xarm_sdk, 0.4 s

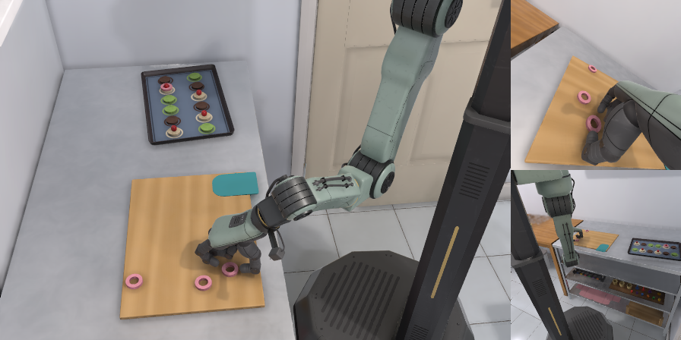R 295 466 817, 3 0 -100, 97 25 3, 28, tips 22 24 129, 22 89 130, 8 52 89, -13 48 80. Base. Camera -112 1126 1796, 35 -66 -67, -89 -46 0
arm.set_servo_cartesian([295.4, 466.3, 817.1, 178.4, 0.2, 104.7])
arm.set_gripper_position(203)
arm.move_thumb(22.2, 23.6, 129.1)
arm.move_index(22.2, 88.5, 130.4)
arm.move_middle(8.4, 52.1, 89.5)
arm.move_ring(-13.5, 48.4, 79.5)
base.move(0.0, 0.0, 0.0)

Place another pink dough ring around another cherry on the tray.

arm.set_servo_cartesian([295.0, 466.5, 806.0, 178.4, 0.1, 104.7])
arm.set_gripper_position(198)
arm.move_thumb(22.2, 24.7, 128.9)
arm.move_index(22.2, 87.5, 130.3)
arm.move_middle(8.4, 52.1, 89.6)
arm.move_ring(-13.5, 48.5, 78.7)
